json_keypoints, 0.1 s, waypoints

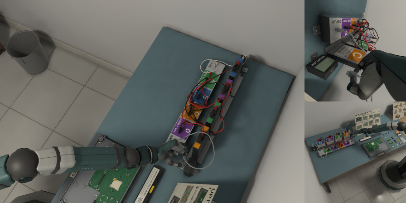R 774 -434 134, 29 -81 -50, 94 33 1, 4, tips 18 33 106, 18 59 109, 6 45 63. Base. Camera 473 -692 1431, 26 36 -89, 71 -70 -7
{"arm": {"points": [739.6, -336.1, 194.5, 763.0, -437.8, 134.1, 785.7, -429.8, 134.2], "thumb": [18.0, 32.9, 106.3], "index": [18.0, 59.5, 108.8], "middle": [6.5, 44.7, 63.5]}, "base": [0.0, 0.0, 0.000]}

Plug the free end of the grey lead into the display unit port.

{"arm": {"points": [752.8, -359.7, 170.9, 774.6, -458.1, 105.1, 793.7, -452.2, 105.6], "thumb": [18.2, 37.6, 104.6], "index": [19.1, 53.2, 105.5], "middle": [6.5, 44.8, 63.4]}}
